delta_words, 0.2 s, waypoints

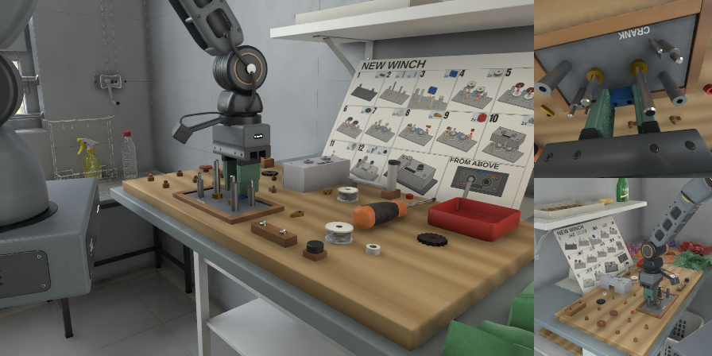R -44 170 659, 0 100 0, -62 0 78, 27. Camera 219, 0 24 97, 100 0 0

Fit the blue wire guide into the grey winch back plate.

R open 13
